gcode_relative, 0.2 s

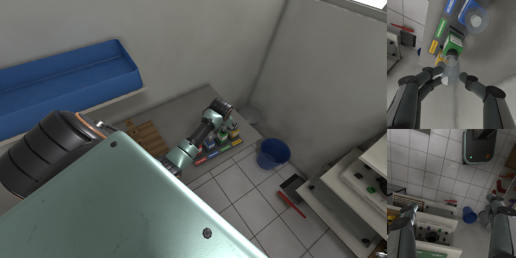R 376 -404 367, 0 0 -100, 0 100 0, 126, tips 0 -75 146, 12 74 147, -12 74 147. L 599 242 199, 45 4 -89, -9 100 0, 29, tips 0 23 145, 12 -23 146, -12 -23 146. Base. Head 40 55. Camera 109 45 875, 44 37 -82, 64 -77 0

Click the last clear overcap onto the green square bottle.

T1 G91 G1 X-0.3 Y0.3 Z0.2
T2 G91 G1 X-0.3 Y0.0 Z-2.6 A0.0 B0.0 C0.0 S14.2
